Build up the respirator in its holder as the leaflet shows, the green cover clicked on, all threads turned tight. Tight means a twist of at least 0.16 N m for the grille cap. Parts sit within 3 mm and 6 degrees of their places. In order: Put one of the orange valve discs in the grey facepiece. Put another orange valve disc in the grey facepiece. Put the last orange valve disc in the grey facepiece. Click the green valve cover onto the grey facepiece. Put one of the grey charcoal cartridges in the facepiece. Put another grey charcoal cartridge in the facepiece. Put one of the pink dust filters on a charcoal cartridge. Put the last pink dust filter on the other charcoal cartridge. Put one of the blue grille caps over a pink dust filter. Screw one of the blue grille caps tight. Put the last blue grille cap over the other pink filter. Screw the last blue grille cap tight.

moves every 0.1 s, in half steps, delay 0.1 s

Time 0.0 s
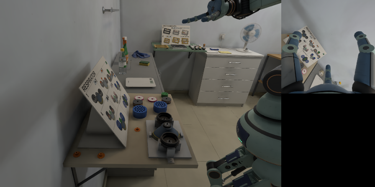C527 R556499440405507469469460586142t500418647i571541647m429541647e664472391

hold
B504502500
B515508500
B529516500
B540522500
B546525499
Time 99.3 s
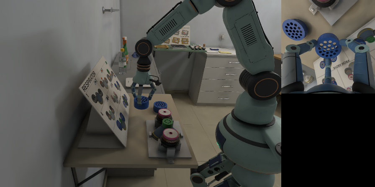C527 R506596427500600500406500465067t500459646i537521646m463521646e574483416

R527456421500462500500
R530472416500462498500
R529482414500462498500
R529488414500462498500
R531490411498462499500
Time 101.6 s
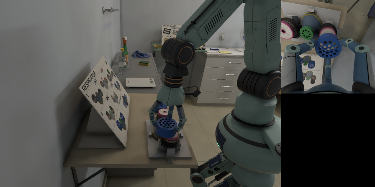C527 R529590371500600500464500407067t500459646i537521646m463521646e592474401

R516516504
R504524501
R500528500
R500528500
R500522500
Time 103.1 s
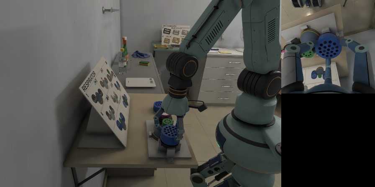C527 R533600372500600500417500444067t500459646i537521646m464521646e588476400

R500502500498602499500
R500502500498602499500
R500502500500600500500
R500502500500600500500
R500502502498602499500
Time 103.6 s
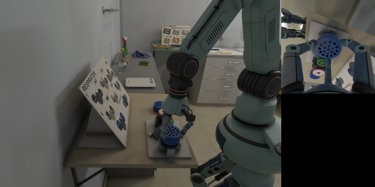C527 R533600372500600500404500527067t500459646i537521646m464521646e589476400

R499502502498602499500
R500502502500602498500i476490493m522487493
R500502500500602498500
R500502502498602500500
R500502502498600500500
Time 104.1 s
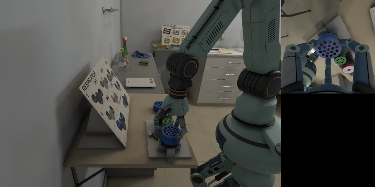C527 R533600372500600500477500597067t500459646i537521646m464521646e588476400

R500502502498602499500
R500502502500602498500
R500502502500594500500t500512498i482492496m517492496
R500502502498558500500t500504499i494497499m506497499
R500502502498520500500t500499500i501501500m499501500
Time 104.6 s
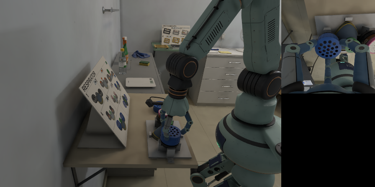C527 R533600372500600501558500582068t500458646i537521646m463520646e588476400

Rt500497500i503502500m498502500
Rt500497500i503503500m497502500
hold
Ri501501500m499501500
hold
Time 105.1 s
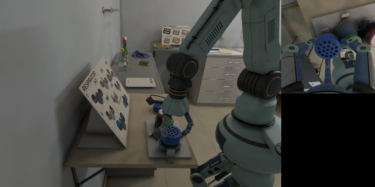C527 R533601372500600500565500576076t500454646i540523646m460522646e588476400

R500498500500498500500
R500492500500484500500t500499500
R500486500500466500500
R500490500502436500500
R500496500502408501500
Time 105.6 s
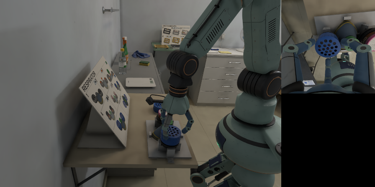C527 R533599372500600500549500587076t500453646i540523646m460523646e589475400

R500500498500396502500m499501500
R500500500500394500500
R500500500502394500500
R500500500502394500500
R500500500500394500500
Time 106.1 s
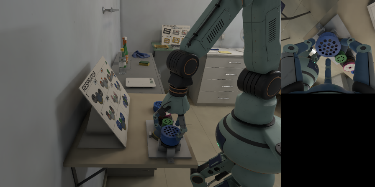C527 R533599372500600500454500589077t500453646i540523646m460523646e589475400

R500500500500396500500
R500500500500394502500
R500500500500394502500
R500500500502394500500
R500500500502394500500
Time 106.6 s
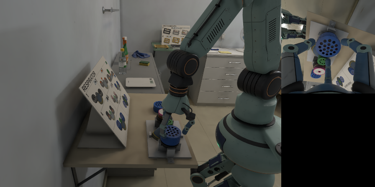C527 R533599372500600500401500510077t500453646i540523646m459523646e590475400

R500500500500394500500
R500500500500396500500
R500500500500394502500
R500500500500394502500
R500500500502396501500
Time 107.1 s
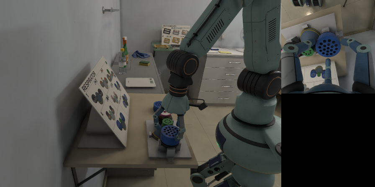C527 R533599372500600500439500421077t500453646i540523646m459523646e589475400

R500500500502394501500
R500500500502396500500
R500500500502394500500
R500500500500394500500
R500502500500400502500
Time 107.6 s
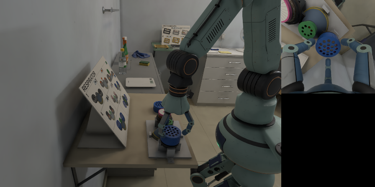C527 R533599372500600500534500406077t500453646i540523646m459523646e589475400

R500508500500424502500
R500514500500452500500
R500510500500478500500
hold
hold
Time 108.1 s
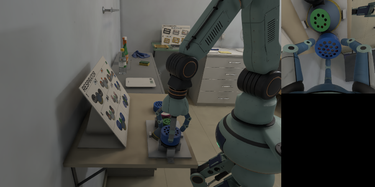C527 R533601372500600500575500434077t500453646i540523646m459523646e588476400

R500500500500500500500t500505500i496498500m504498500
hold
Rt500505500
Rt500500501i500500501m500500501
Rt500507499i491495499m508495499
Rt500514497i482490496m518490496
R500500500500506500500t500519495i476486493m524486493
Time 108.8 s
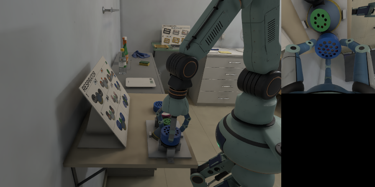C527 R533601372500600500575500434070t500458647i537521647m462522646e588476400

R500500500500544500500m523487493
R500500500500582500500
R500500500500600500500
R500500500500602498500
R500500500498602499500
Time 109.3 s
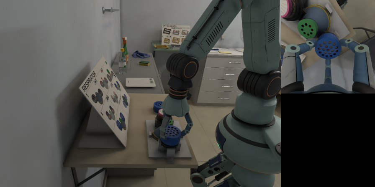C527 R533601372500600500524500403068t500459646i536520647m463521646e588476400

R500500500498604500500
R500500500500604500500
R500500500500602498500
R500500500498602499500i477488493
R500500502498602500500
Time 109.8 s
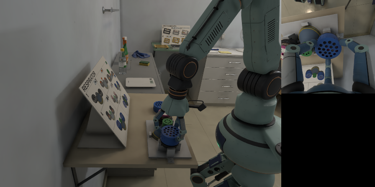C527 R533601372500600500432500426068t500459646i536520647m463521646e588476399

R500500502500602500500
R500500500500602498500
R500500500498602499500
R500500502498602500500i476489492
R500500502498602500500
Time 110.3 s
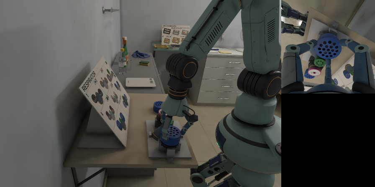C527 R533601372500600500401500515067t500459646i537521647m464521646e588476399

R500500502498602499500
R500500502500604498500
R500502502500604500500
R500502502498602500500
R500500502498602500500
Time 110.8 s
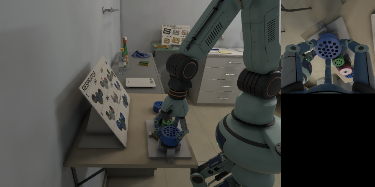C527 R533601372500600500458500591067t500459646i536521647m464521646e588476399

R500500502500602498500
R500500502500602498500
R500500502500602500500
R502500501498596500500
R502500501498560500500
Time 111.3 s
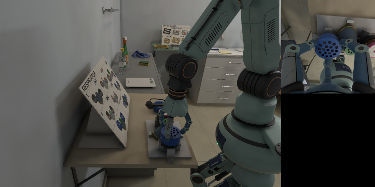C527 R533601372500600500550500587067t500459646i536521646m463521646e587476399

R502500500500522500500
R502500500
hold
Rt500513497i482491495m517491496
Rt500504499i494497499m506497499
Rt500499500i501501500m499501500
Rt500497500i503502500m497502500
Rt500497500i503502500m497502500
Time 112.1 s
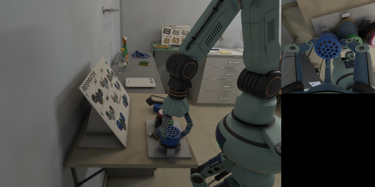C527 R533601372500600500565500576071t500456646i538521646m462521646e588476400

hold
hold
Rt500499500
R498498500500498500500
R500492500500484500500
R500488500500466500500
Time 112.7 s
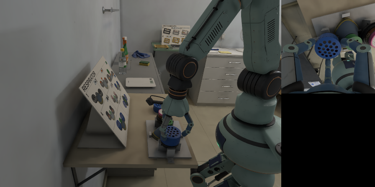C527 R533601372500600500563500578076t500454646i540523646m460523646e588476400

R500490500500434502500
R500496500500406502500
R500500500502394500500
R500500500502394500500
R500500500500394502500
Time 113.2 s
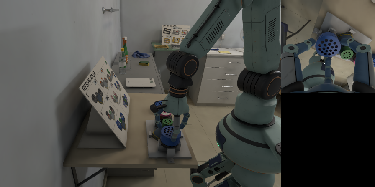C527 R533599372500600500492500600076t500454646i540523646m460523646e589476400

R500500500500392502500
R500500500500392500500
R498500500502392500500
R498500500502392501500
R500500500500392500500
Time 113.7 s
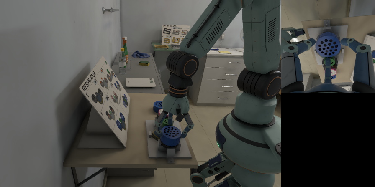C527 R533599372500600500410500544076t500454646i540523646m460523646e589476400

R502500500500394500500
R500500500500394502500
R500500500502392501500
R500500500502394500500
R500500500502394500500
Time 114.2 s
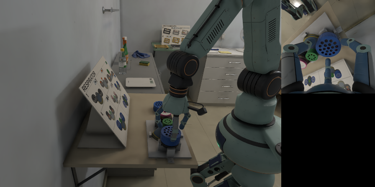C527 R533599372500600500415500447076t500454646i540523646m460523646e589475400

R500500500500394500500
R500500500500392500500
R500500500500392502500
R500500500500394502500
R500500500502392501500
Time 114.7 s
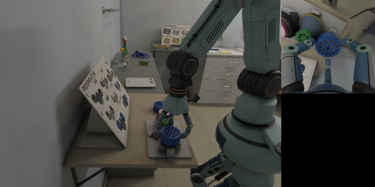C527 R533599372500600500511500401076t500454646i540523646m460523646e589475400

R500500500502392501500
R500502500500398500500
R500508500500422500500
R500514500500452502500
R500510500500476502500
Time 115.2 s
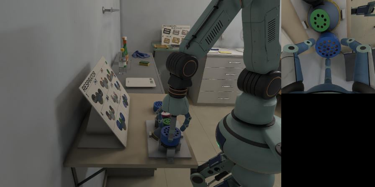C527 R533600372500600500577500436076t500454646i540523646m460523646e588476400

hold
hold
Rt500505500i496498500m504498500
hold
Rt500505500i496498500m504498500
Rt500499500i496498500m500501500
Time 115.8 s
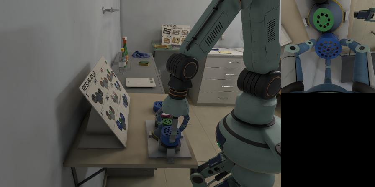C527 R533601372500600500581500441071t500457646i537521647m461522646e588476400

Rt500506499i492496499m508496499
Rt500513497i484491496m517490496
R500500500500508500500t500520496i477487493m525486493
R500500500500544498500
R500500500500582498500t500518496m523487493
R500500500500598498500i477488493
R502500500500602500500
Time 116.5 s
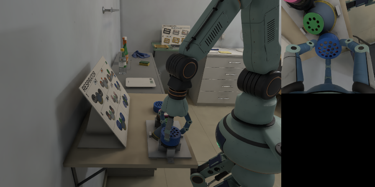C527 R533601372500600500549500413067t500459646i536520646m463522646e588476400

R500500500500602500500
R500500500498602499500
R500500500498604499500
R500500500498602500500
R500500500498602500500
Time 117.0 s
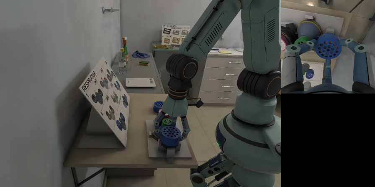C527 R533601372500600500456500410067t500459646i536520646m463521646e588476399

R500500500498600499500
R500500500498602499500
R500500500500604498500t500517496i476489493m522486493
R500500500500602500500
R500502502498600500500
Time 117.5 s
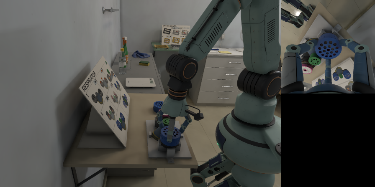C527 R533601372500600501400500496067t500460646i536521647m463521646e587476399

R500500502498602500500
R500500502498602500500
R500502502498602500500
R500500502498604500500
R500500502498604500500
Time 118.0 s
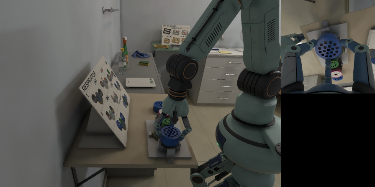C527 R533602372500600500441500581067t500459646i536521647m463521646e587476399

R500500502500602498500
R500500502500602498500
R500502502500602500500
R502500501500602500500
R502500501498596500500
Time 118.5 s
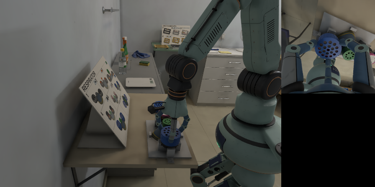C527 R533602372500600500524500597067t500459647i537519647m464522646e587476399

R500500502500560500500t500517495i474492492
R503500503500522500500i471497492m518483494
R503502503500506500500i469501492m515480494
hold
Rt500514497i476498495m514487496
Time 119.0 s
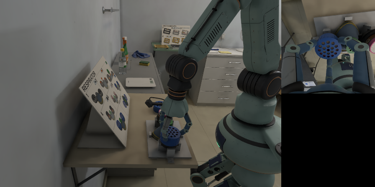C527 R533602372500600500556500583068t500458646i539514646m466525646e587476399

Rt500505499i493500499m505494499
Rt500499500i502501500m500501500
R504500501t500497500i504502500m498501500
Rt500496500i504503500m497501500
hold
hold
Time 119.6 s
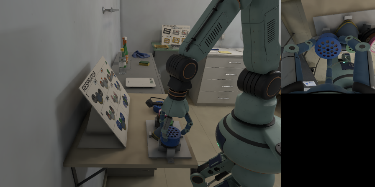C527 R533602372500600500557500582074t500455646i543515646m464527646e587476399

Ri500503500m498499500
R500498500500498500500i498505501m498498501
R500492500500484500500i497506501m497498501
R500486500500466500500t500496500i501507500m494500500
R500488500500434500500i502505500
